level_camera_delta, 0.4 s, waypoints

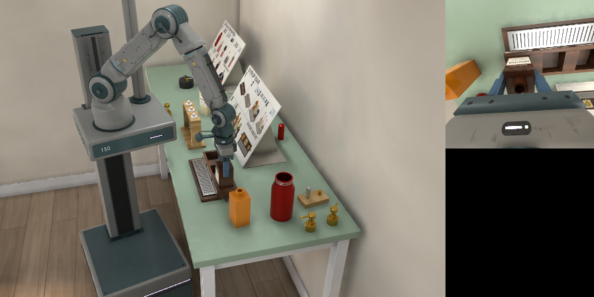R -5 967 1346, 0 100 0, -23 0 97, 56. Base. Camera 1077, -1 55 84, 100 1 0

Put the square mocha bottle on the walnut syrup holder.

R500501500500499500523 B500500500
